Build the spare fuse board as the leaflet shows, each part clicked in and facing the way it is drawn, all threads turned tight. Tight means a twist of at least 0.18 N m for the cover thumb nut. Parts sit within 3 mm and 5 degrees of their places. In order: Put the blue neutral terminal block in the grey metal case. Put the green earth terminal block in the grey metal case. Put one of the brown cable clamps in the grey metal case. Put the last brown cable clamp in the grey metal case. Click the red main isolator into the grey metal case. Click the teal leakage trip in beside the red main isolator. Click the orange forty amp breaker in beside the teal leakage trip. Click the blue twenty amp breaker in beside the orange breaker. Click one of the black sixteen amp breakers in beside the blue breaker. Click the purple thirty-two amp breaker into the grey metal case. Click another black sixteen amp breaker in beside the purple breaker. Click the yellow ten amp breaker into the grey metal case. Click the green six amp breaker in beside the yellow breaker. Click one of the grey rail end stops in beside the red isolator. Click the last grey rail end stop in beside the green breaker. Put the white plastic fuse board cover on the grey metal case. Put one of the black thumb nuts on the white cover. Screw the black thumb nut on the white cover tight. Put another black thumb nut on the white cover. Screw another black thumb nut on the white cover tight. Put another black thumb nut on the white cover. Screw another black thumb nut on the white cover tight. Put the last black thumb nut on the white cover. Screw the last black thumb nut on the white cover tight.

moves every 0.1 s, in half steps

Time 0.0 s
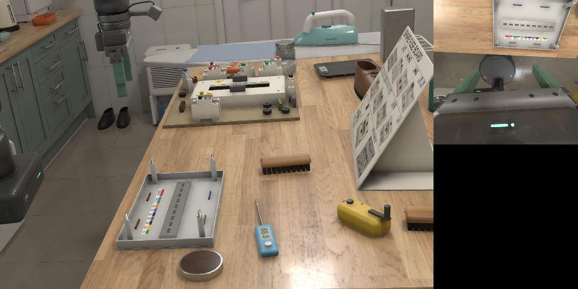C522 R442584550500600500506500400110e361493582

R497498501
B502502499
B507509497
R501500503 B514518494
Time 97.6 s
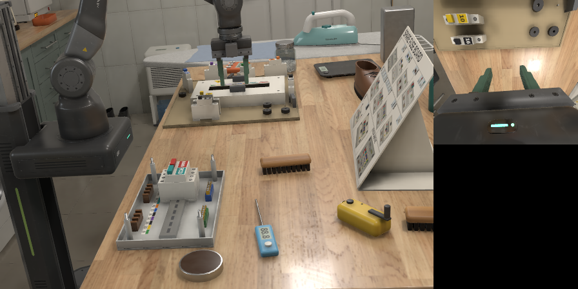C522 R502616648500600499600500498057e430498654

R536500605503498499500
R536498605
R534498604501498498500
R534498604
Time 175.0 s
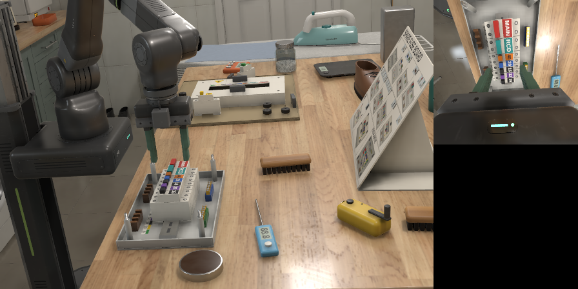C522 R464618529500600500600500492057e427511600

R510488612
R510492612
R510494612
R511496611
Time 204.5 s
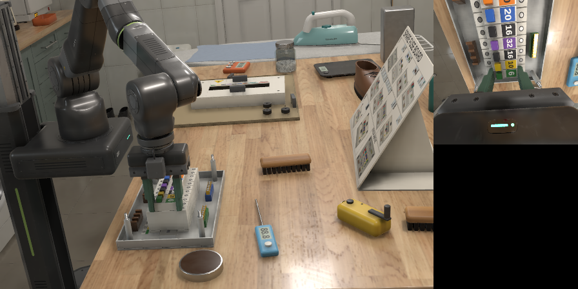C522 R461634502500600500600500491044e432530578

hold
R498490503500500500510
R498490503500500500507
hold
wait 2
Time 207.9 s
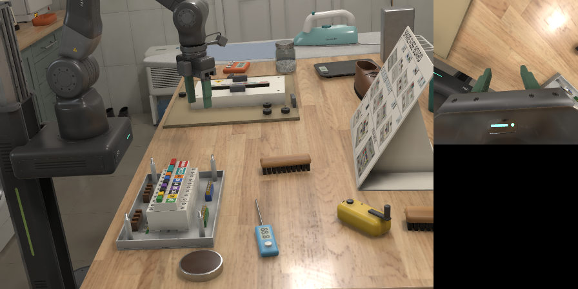C522 R477618616500600499561500420060e418494643

R517500608501522498500
R516498609501522498500
R516498609503522499500
R516500609502522501500
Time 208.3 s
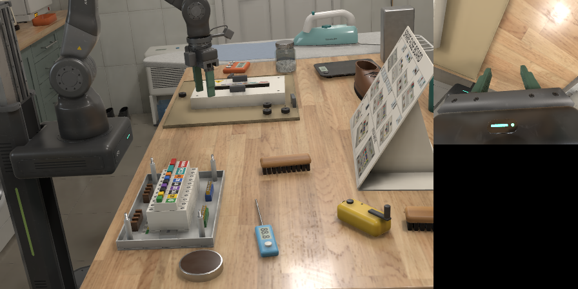C522 R480618640500600499547499412060e416494651

R516500609502524501500
R518500611503524499500
R516498609503522499500
R516498609500522500500
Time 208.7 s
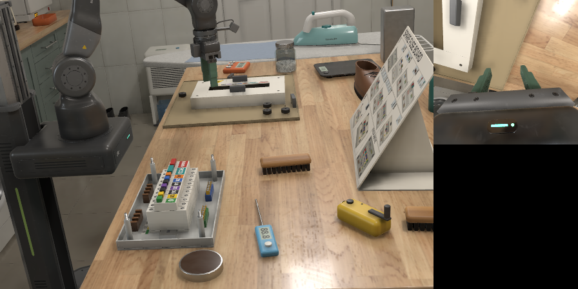C522 R483618663500600499531499405060e417494658

R517498608500522500500
R519500609503524499500
R519500609503524499500
R516500609502522501500
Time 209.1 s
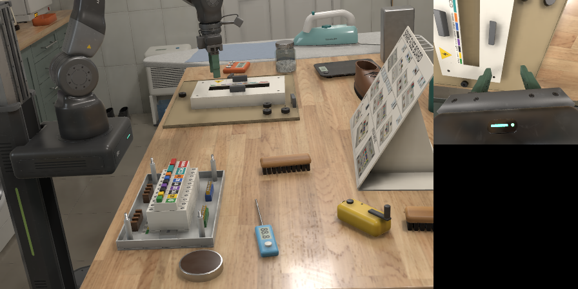C522 R487618687500600499514499401060e421497668

R516498609502522501500
R517500608501522498500
R517500608501522498500
R515502608503524499500
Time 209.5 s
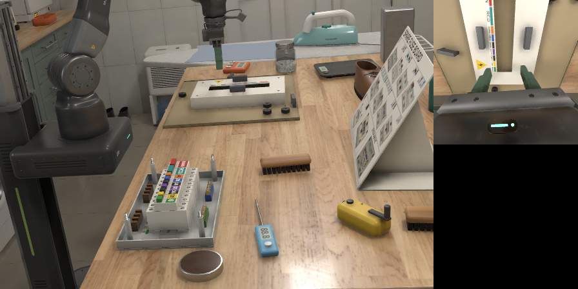C522 R490618711500600499497499400060e425501679

R516504607502524501500
R516506607502522501500
R516508607501522498500
R515512604501522498500
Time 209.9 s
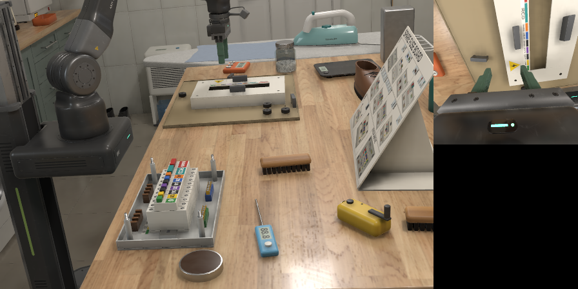C522 R494620735500600499480499402060e429508692

R513522600503522499500
R512530590503520499500
R508532562500512500500
R504528531500506500500
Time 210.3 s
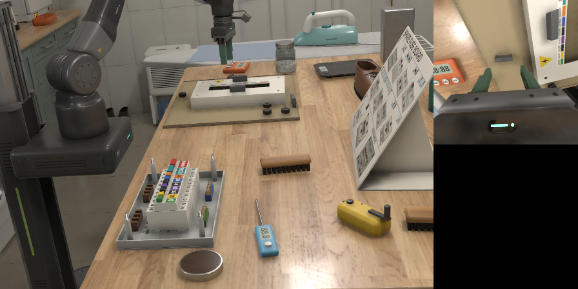C522 R496627751500600499468499405060e434517704

R499516509
R498504499
hold
hold
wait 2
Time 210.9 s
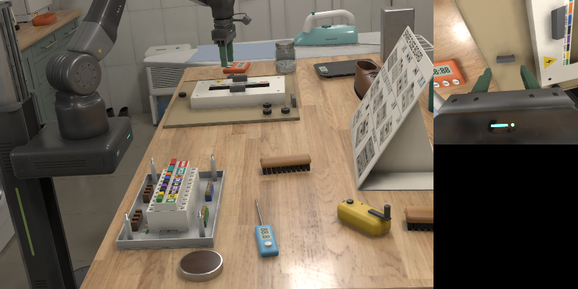C522 R496628752500600499468499405060e435518705

R498498496
R499498494
hold
hold
hold
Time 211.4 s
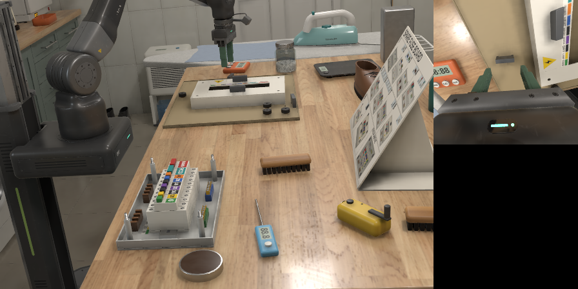C522 R496628751500600500468500405060e435518705

R498514499
R500532500
R500554500
R499562497
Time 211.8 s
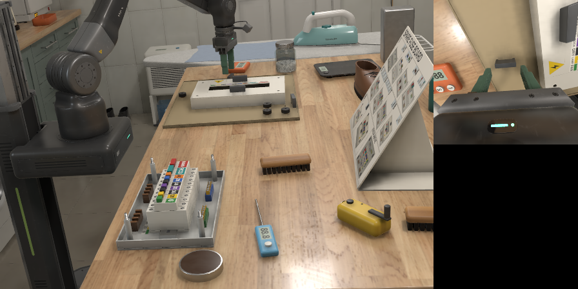C522 R497637752500600499468499405060e437521707

R498552496
R498534499
R498516499
hold
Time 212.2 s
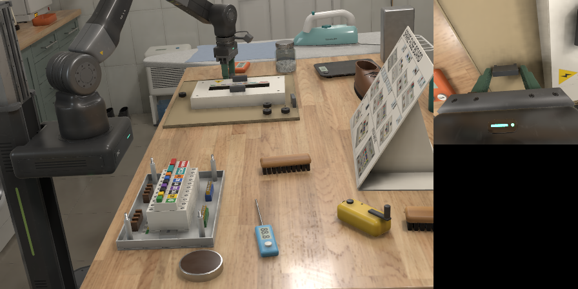C522 R497644752500600499468499405060e439525710

hold
R498498499500500500460
R498498499500500500460
R498498499500500500460
R497498498501500498460
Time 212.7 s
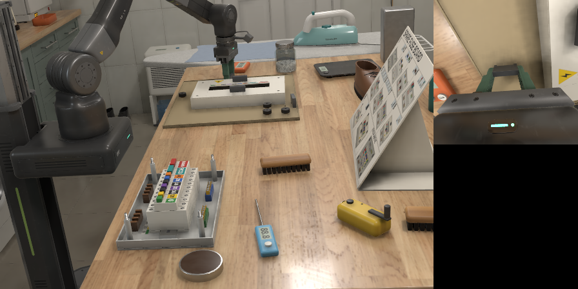C522 R497644752500600499468499405046e439525710

R497498498501500498490
R498498499500500500490
R500498500500500500490
R499498497
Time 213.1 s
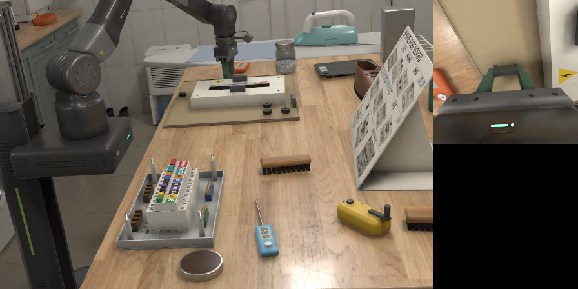C522 R497644752500600500468500405046e439525710

hold
hold
hold
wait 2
R498482499
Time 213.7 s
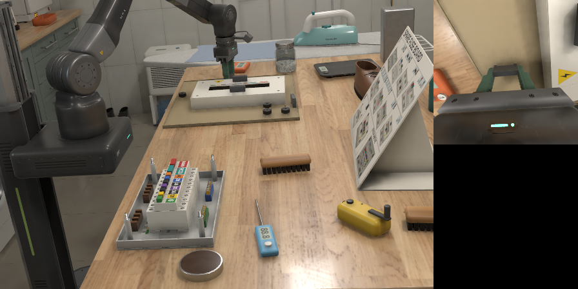C522 R497644751500600500468500405046e439525710

R498460499
R498430499
R496412495
R493412477500504500500
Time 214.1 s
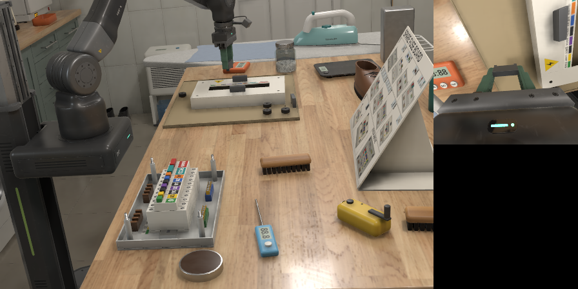C522 R496628751500600500467500405046e435519705

R492426452500508500500
R487446423500514500500
R482464401500518500500
R479476390500522500500
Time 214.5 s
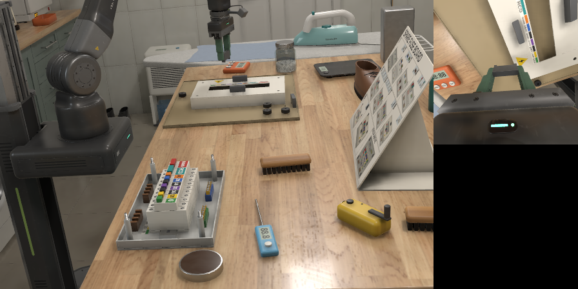C522 R494618733501600500457501410046e429509693

R480482388499522502500
R480488388499522502500
R480492388500522500500
R480494386500522500500
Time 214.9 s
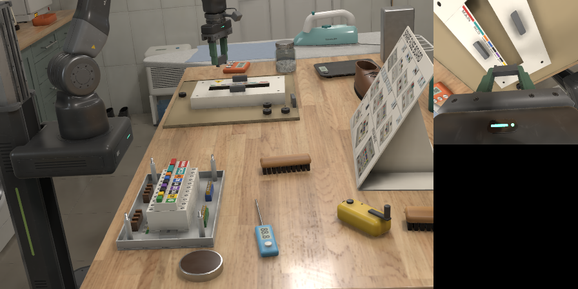C522 R490616709500600501442501418046e424501680

R480496386498520499500
R480498388498520499500
R480498388499522502500
R480498388499522502500
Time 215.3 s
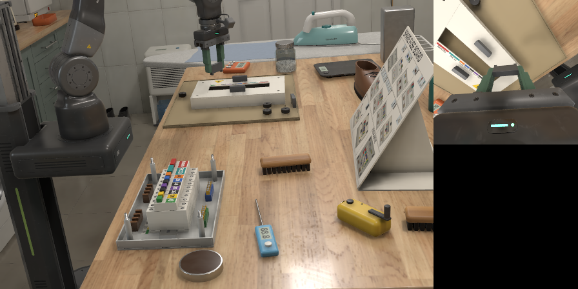C522 R486616685500600501430500429046e419496668

R481500387498522499500
R480500386498522499500
R480498388500522500500
R480498388500522500500
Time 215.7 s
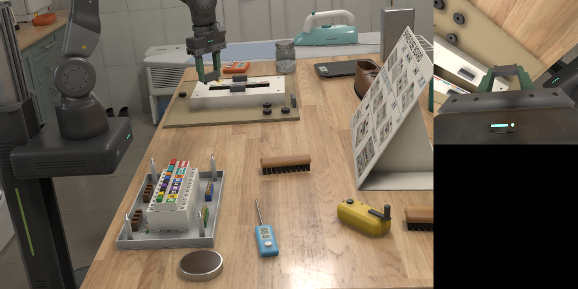C522 R482616661500600501419501441046e415494659

R480498388497520501500
R480500388497520501500
R481500387497522501500
R483498388498522499500
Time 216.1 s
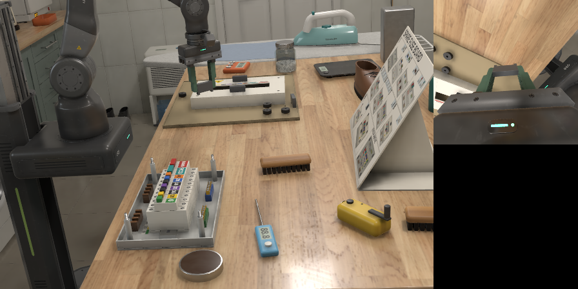C522 R478616637500600500411500455046e413493651

R483498388498522499500
R481500387499522502500
R483500388499522502500
R483500388497522501500
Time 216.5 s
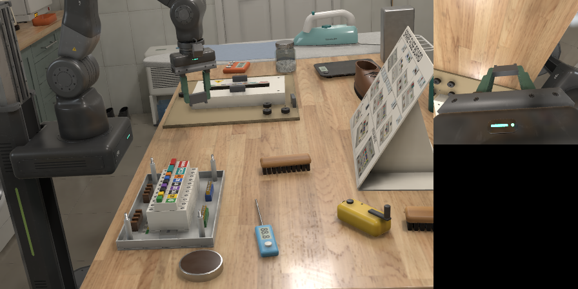C522 R475616613500600501405500470046e414493644

R480500388497520501500
R483500388498520499500
R483500388498522499500
R483502388497522501500
